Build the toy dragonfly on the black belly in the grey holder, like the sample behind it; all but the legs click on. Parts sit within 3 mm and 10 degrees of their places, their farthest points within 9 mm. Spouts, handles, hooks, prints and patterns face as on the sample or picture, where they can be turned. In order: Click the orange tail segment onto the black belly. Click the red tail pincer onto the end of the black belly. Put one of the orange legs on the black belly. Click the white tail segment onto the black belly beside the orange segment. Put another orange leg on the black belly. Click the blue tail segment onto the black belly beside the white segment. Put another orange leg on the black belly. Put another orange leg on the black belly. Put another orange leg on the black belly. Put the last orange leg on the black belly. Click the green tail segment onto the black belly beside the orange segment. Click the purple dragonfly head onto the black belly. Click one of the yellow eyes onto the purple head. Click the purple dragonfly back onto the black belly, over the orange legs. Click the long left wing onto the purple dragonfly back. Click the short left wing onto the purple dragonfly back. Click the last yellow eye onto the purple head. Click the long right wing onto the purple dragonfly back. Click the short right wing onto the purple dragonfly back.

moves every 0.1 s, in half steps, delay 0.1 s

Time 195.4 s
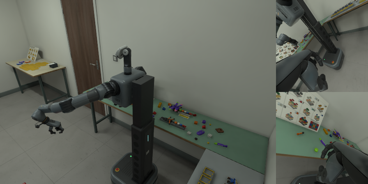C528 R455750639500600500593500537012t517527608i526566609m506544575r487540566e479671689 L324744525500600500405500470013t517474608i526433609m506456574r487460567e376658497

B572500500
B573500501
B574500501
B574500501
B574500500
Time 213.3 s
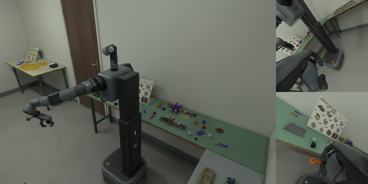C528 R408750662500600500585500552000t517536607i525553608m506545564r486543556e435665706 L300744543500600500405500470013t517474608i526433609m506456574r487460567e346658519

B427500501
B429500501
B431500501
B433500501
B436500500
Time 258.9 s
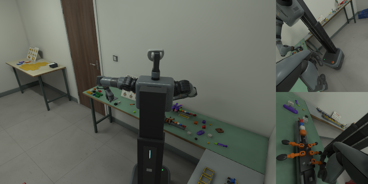C528 R561773604500600500513500401000t517533607i524549608m506545563r486543556e622686597 L416744656500600500430500571013t517474608i526433609m506456574r487460567e415658600

Ri500501500
Rt500499500i500502500
Rt500498499i500503499
Rt500497499i500503499
Rt501495500i501510500m500499504r500498504
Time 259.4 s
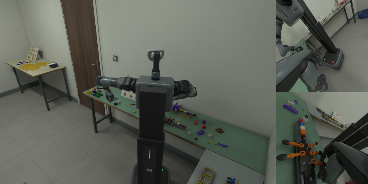C528 R561773604500600500513500401001t517531607i524552608m506545563r486543556e622686597 L416744656500600500430500571013t517474608i526433609m506456574r487460567e415658600

Rt501498501i501509501m500498507r500497506
Rt501501501m500499508r500498507
Rt500504501m500500507r500499506
R500498500t500504500m500501505r500500505
hold
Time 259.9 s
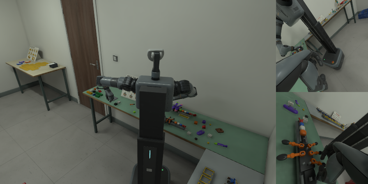C528 R561773604500600500513500401008t518528608i525561609m506543571r487540563e622686597 L416744656500600500430500571013t517474608i526433609m506456574r487460567e415658600

R500494500m500500502
R500488500
R502484500
R502482500
R500486500
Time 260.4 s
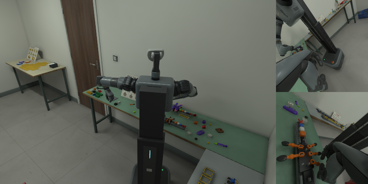C528 R561771604500600500513500401005t517531608i525561609m506544575r487540566e623685597 L416744656500600500430500571013t517474608i526433609m506456574r487460567e415658600

hold
hold
hold
R500472500t500494500i501506500 L484500484500494500500t500498500i500501500
R502442500 L468500466500486500500t501495499i500504499m500500499r500500498
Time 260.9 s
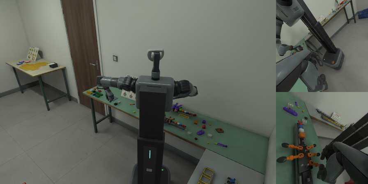C528 R561769604500600500513500401005t517531608i525562609m506544575r487540566e624684597 L416744656500600500429500571013t517474608i526433609m506456574r487460567e415658600

R510416500500504500500 L451500449500480500500t500498500i500501500m500500501r500500499
R522402498500510500500 L443500439500476500500t500501500r500500501
R548398497498522500500 L441500439500476500500m500500501r500500501
R576406497498534500500 L447500443498478500500
R606436495498546500500 L457500455498482500500
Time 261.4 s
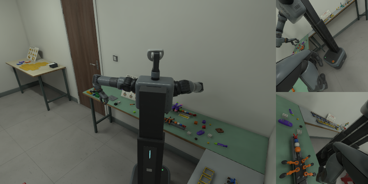C528 R568745604500600500501500400014t517526608i526567609m506544575r487540566e635673595 L402744642500600500417500556012t517473608i526434609m506456575r487460567e410652591

R626466494498556500500 L468500466500486500500
R634488494498560500500 L482498480
R634496494498562500500 L494498492500498500500
R634500494500560498500
R634502494500560498500
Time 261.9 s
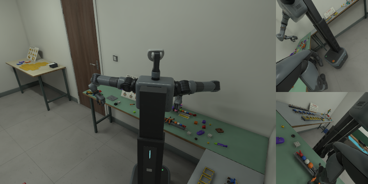C528 R602738602500600500451499413014t517526608i526567609m506544575r487540566e656657567 L396744636500600500413500549012t517474608i526434609m506456575r487460567e409649587

R632502494500560500500
R630504494500558500500
R616510495500550498500
R596516495500542498500
R566526497500530500500
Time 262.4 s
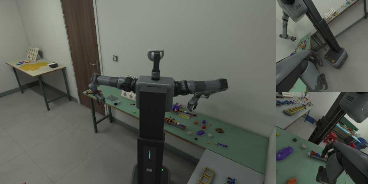C528 R635739600500600500414500448014t517525608i526567609m506544575r487540566e660644547 L396744636500600500413500549012t517474608i526434609m506456575r487460567e409649587

R538532498500518500500
R516524500
R504508500500502498500
hold
hold
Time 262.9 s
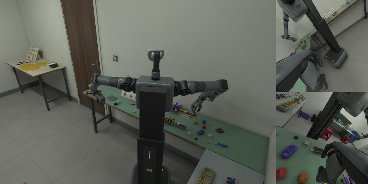C528 R643744600500600500409500459014t517525608i526567609m506544575r487540566e660646545 L396744636500600500413500549012t517474608i526434609m506456575r487460567e409649587

hold
hold
B500500497
B500500489
B500500476
R502502498 L502500502 B500500462
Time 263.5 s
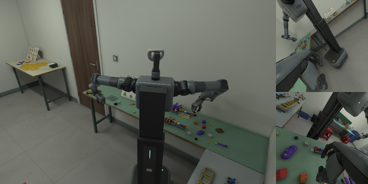C528 R643744599500600500408500460014t517525608i526567609m506544575r487540566e660646544 L397744637500600500413500550012t517474608i526434609m506456575r487460567e409649588

B500500451
B500500442
R502500498 L504500500 B500500435
L502500500 B500500429
B500500424
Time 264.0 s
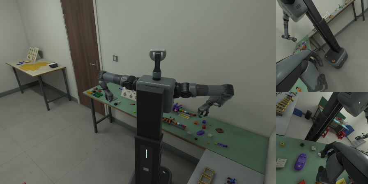C528 R653744577500600499403500477014t517525608i526567609m506544575r487540566e659646520 L418744660500600500424500565012t517474608i526434609m506456575r487460567e421649609

R500500498 B500500421
R500500498 L502500500 B500500421
B500500422
B500500426
B500500432
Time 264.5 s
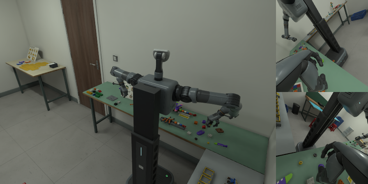C528 R660744539500600500400500506014t517525608i526567609m506544575r487540566e650645483 L458744686500600500445500584012t517474608i526434609m506456575r487460567e447649637

B500500440
B500500450
R500500502 L498500500 B500500460
B500500472
L496500500 B500500484
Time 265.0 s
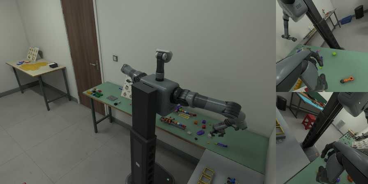C528 R658744512500600500404500527014t517525608i526567609m506544575r487540566e636646459 L492744697500600500464500593012t517474608i526434609m506456575r487460567e470649652

R500498504 L494500500
L496500500
hold
hold
hold
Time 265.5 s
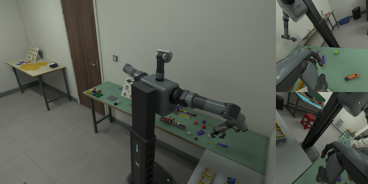C528 R657744509500600500404500529014t517525608i526567609m506544575r487540566e634646456 L496744698500600500467500594012t517474608i526434609m506456575r487460567e473649653

L478498496500494500500
L456502495500488500500
L440518495500482500500
L438542495498482500500
L454572497500486500500
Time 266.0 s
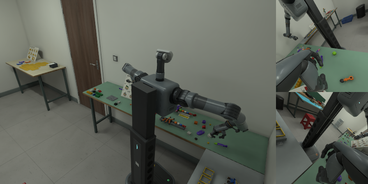C528 R657744509500600500404500529014t517525608i526567609m506544575r487540566e634646456 L486747697500600500458500591012t517474608i526434609m506456575r487460567e471650652

L474592496500492500500
L488592498500496500500
L498580500
L500564500
L502548500
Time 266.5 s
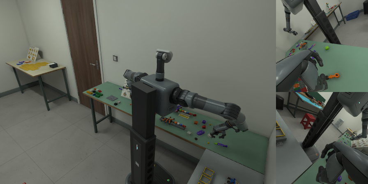C528 R657744509500600500404500529014t517525608i526567609m506544575r487540566e634646456 L480767697500600499453501588012t517474608i526434609m506456575r487460567e475666652

L500530500
L500516500
hold
hold
hold
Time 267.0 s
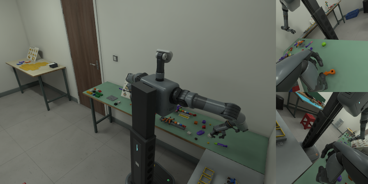C528 R657744509500600500404500529014t517525608i526567609m506544575r487540566e634646456 L480775697500600500453500588012t517474608i526434609m506456575r487460567e480674652

L500500500
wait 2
L504504502
L506506504500498500500
L506508506
L504508506
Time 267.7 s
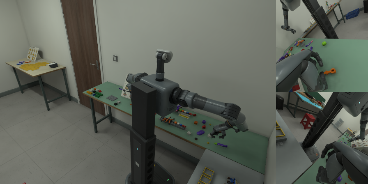C528 R657744509500600500404500529014t517525608i526567609m506544575r487540566e634646456 L481775697500600500452500588012t517474608i526434609m506456575r487460567e481675652

L504514504500500498500
L500516502
L500516498
L502512500
L500510500
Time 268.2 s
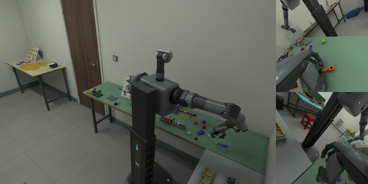C528 R657744509500600500404500529014t517525608i526567609m506544575r487540566e634646456 L481779698501600500452501588012t517474608i526434609m506456575r487460567e487681652

L500508502
hold
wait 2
Lt500498501i500502500
L500504498t500496501i500505500
hold
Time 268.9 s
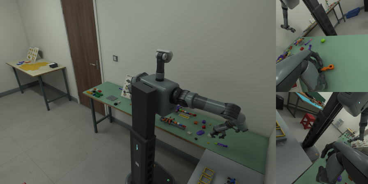C528 R657744508500600500404500529014t517525608i526567609m506544575r487540566e634646456 L481780698500600500452500588011t518472607i526434609m506456575r487460567e491684652

Li500505500
Li500505500
Li500505500
Lt500497500i500505500
Li500505500
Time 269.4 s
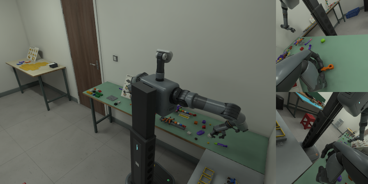C528 R657744509500600500404500529014t517525608i526567609m506544575r487540566e634646456 L481780698500600500452500588004t517470607i525442609m506456575r487460567e491683652

Lt500497501i500505500
Lt500496501i500505500
Lt500496501
Lt500499500i500501499
Lt501497498i500503497m500500498r500500498
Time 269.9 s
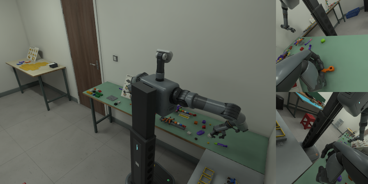C528 R657744508500600500404500529014t517525608i526567609m506544575r487540566e634646456 L481780698500600500452500588000t517467607i524448609m506456575r487460567e491683652

Lt501494497i500506495m500500497r500500497
hold
Lt501493498i500506497m500500497r500500497
Lm500500497r500500497
Lm500500497
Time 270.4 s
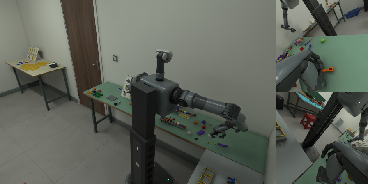C528 R657744509500600500404500529014t517525608i526567609m506544575r487540566e634646456 L481780698500600500452500588000t517466606i524449608m506456572r487460563e491684652

Li499506497m500500497r500500497
L502500500
L500480498t502493498m500500497r500500497
L500456498e428430505
L500428492500498500500t502492498i500507497m500500497r500499498e420404503
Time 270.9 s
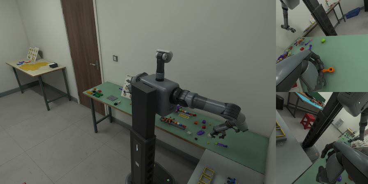C528 R658744509500600500404500529014t517525608i526567609m506544575r487540566e634646456 L482779698501600500452500588000t517466607i524449608m506456568r487460559e488681652

L510406488500498500500
L534394476
L564400463t502492497m500499498r500499499
L589428449
L607458439498500500500
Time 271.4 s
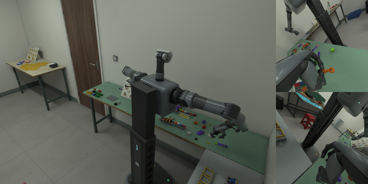C528 R657744509500600500404500529014t517525608i526567609m506544575r487540566e634646456 L489756694500600501452499588000t517466607i524449609m506456565r487459557e471652652

L615482435
L617492437
L617496437500500500500
L619498437
L619498437
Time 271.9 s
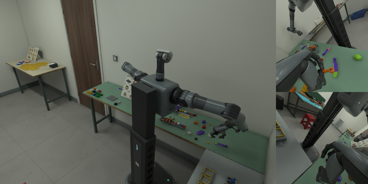C528 R657744509500600500404500529014t517525608i526567609m506544575r487540566e634646456 L520750677500600500452500588000t517465607i524449609m506455563r487458557e471644651

L617496437e522530516
L605496443502502500500e524530516
L593498451e524534514
L575498459e524532512
L558498467e522524510
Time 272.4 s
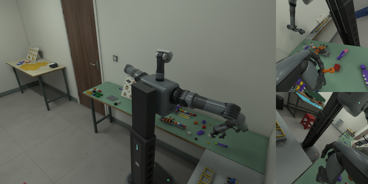C528 R657744509500600500404500529014t517525608i526567609m506544575r487540566e634646456 L552750660500600500452500588000t517465607i524449609m506455563r487458557e478654656

L534500482
L512500492
hold
hold
hold
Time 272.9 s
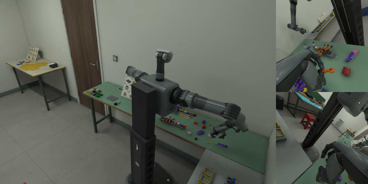C528 R657744509500600500404500529014t517525608i526567609m506544575r487540566e634646456 L558750657500600500452500588000t517465607i524449609m506455563r487458557e480656656

hold
B500500502
B500500513
B500500531
R500498502 L498500502 B500500551
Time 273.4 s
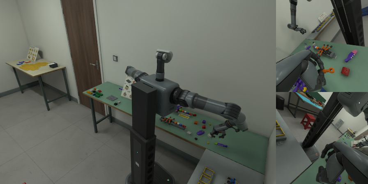C528 R658744511500600500404500527014t517525608i526567609m506544575r487540566e635646457 L555750657500600500450500587000t517465607i524449609m506455563r487458557e479656656

R498498506 B500500561
L496502502 B500500561
B500500553
L500498498 B500500538
B500500519
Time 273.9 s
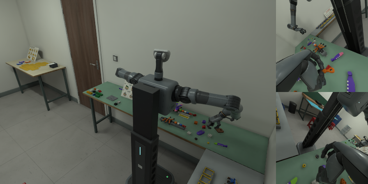C528 R660744539500600499400500507014t517525608i526567609m506544575r487540566e648646480 L529750660500600500433500575000t517465607i524449609m506455563r487458557e455656643

R502502496 L504498498
R502502496
hold
hold
hold
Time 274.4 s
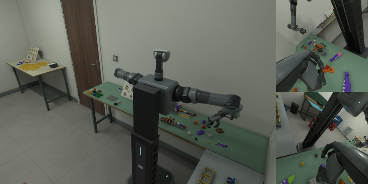C528 R660744540500600500400500505014t517525608i526567609m506544575r487540566e650646484 L528750660500600500432500573000t517465607i524449609m506455563r487458557e452656641

L518500486500488500500
L540500470500476500500
L557500453500464502500
L567498445502456502500
L569498443502454500500
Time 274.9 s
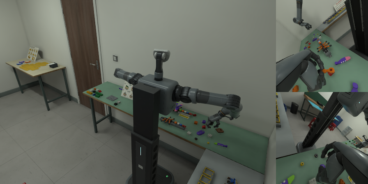C528 R660744540500600500400500505014t517525608i526567609m506544575r487540566e650646484 L537750653499600500419499559000t517465607i524449609m506455563r487458557e452656641

L569498445502454500500
L569500445500454500500
L571498443500456498500e504568488
L571498445502456496500e498610464
L573506447502452498500e505646442
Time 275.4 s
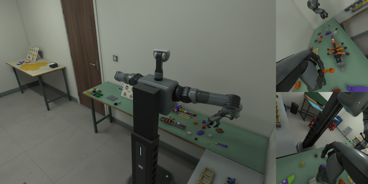C528 R660744541500600500400500505014t517525608i526567609m506544575r487540566e650646484 L555750638499600499403499522000t517465607i524449609m506455563r487458557e452664640

L577520445502446498500e529662426
L573536449502450498500t503492496r500499500
L557552459502462498500
L536560474502476500500
L516558488
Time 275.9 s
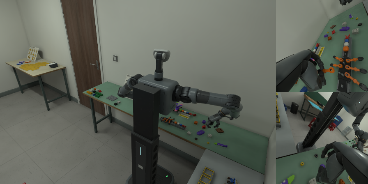C528 R660744540500600500400500505014t517525608i526567609m506544575r487540566e650646484 L573760625500600499401500484000t517465607i524449609m506455563r486457557e460699623

L504546496
L500526500
L500512500500498500500
hold
hold
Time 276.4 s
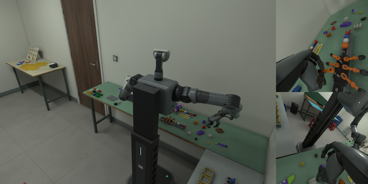C528 R660744541500600500400500505014t517525608i526567609m506544575r487540566e650646484 L574768624500600500402500481000t517465607i524449609m506455563r486457557e463705618

hold
hold
L496504500500498500500
L494510500500494500500
L496512500
L498510500
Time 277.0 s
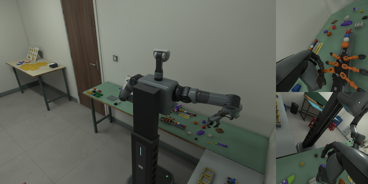C528 R660744541500600500400500505014t517525608i526567609m506544575r487540566e650646484 L573770624500600500402500478000t517465607i524449609m506455563r486457557e462706616

L498510500
L498510500
L500508500
L502508500
L502508502
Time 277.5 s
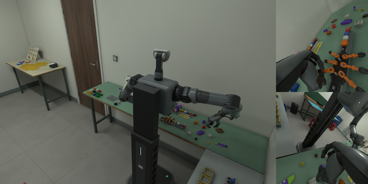C528 R660744541500600500400500505014t517525608i526567609m506544575r487540566e650646484 L573772624500600500402500478000t517465607i524449609m506455563r486457557e463707615

L502506502
L502506502
L500506500
hold
L498502498
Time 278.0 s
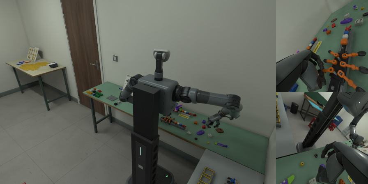C528 R660744541500600500400500505014t517525608i526567609m506544575r487540566e650646484 L573774624500600500402500478000t517465607i524449609m506455563r486457557e463707615

hold
hold
L500500500
hold
hold
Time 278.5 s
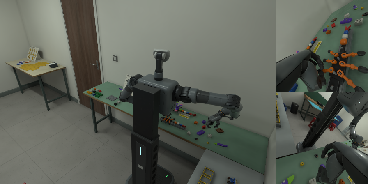C528 R660744541500600500400500505014t517525608i526567609m506544575r487540566e650646484 L573774624500600500402500478000t517465607i524449609m506455563r486457557e463707615

Lt502496498i500504498
Lt500501500i500501500
Li500499500
Lt500501500i500498500
Lt500502500i500497500
Lt500503500i500497500
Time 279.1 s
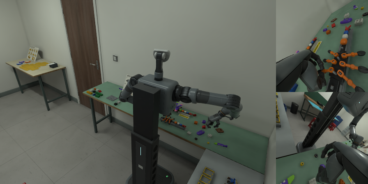C528 R660744541500600500400500505014t517525608i526567609m506544575r487540566e650646484 L573774624500600500402500478000t517467608i524447610m506455563r486457557e463707615

Lt501507501i501490499m500501504r500501504
Lt501504500i501492499m500500506r500501505
Lt501501500m500499507r500501505
Lt500497499i500499500m500500506r500501505
Lm500500505r500501505
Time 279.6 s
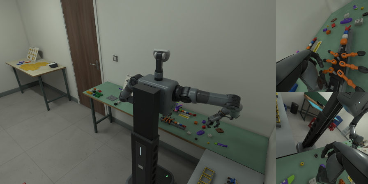C528 R660744541500600500400500505014t517525608i526567609m506544575r487540566e650646484 L573774624500600500402500478009t517472608i525438609m506456569r487458561e463707615

Lm500501504r500501504
L500494500
L500488500t500499500
L500484500
L498482500
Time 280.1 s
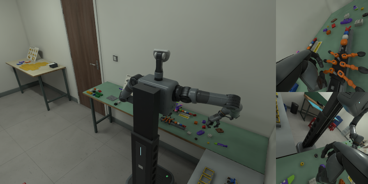C528 R660744541500600500400500505014t517525608i526567609m506544575r487540566e650646484 L573773624500600500402500478006t517470607i525438609m506456574r487459566e463707615

L498486500
hold
hold
L500500502
hold
L498484500t500506500i501494500
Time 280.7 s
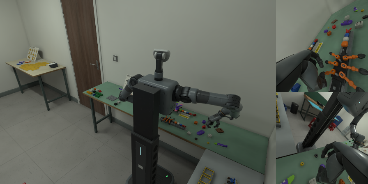C528 R660744541500600500400500505014t517525608i526567609m506544575r487540566e650646484 L573770624500600500402500478005t517469607i525438609m506456574r487459566e462706616

L496458500500502500500t500512501i501488500
L480438506500516500500t500512502
L454432515500538500500t500507500
L434446519500560500500
L420468521500574502500
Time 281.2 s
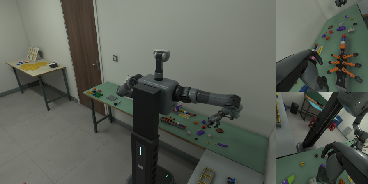C528 R660744540500600500400500505014t517525608i526567609m506544575r487540566e650646484 L567757626500600500400500496023t517481608i526427609m506456574r487459566e457697624

L416486523498576502500e487336584
L420494525498570502500e503362560
L426498527498566500500
L424500527498568500500
L418500527498574500500
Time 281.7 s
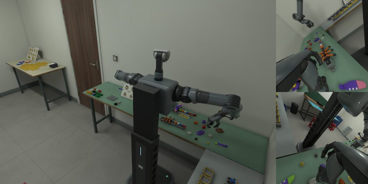C528 R660744541500600500400500505014t517525608i526567609m506544575r487540566e650646484 L546753633500600501418499557023t517481608i526426609m506456574r487459566e453661641

L414498529498578500500
L412498531498580500500
L412500533498580500500
L414502533498580502500
L412502533500582502500
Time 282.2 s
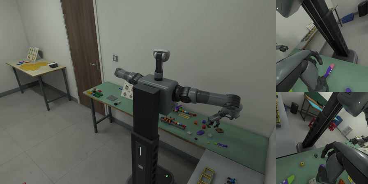C528 R660744541500600500400500505014t517525608i526567609m506544575r487540566e650646484 L524753641501600501474499597023t517481608i526426609m506456574r487459566e453655642

L410502533500582502500
L410504533500580502500
L410510533500580502500
L412524531500580500500
L414540531500578500500
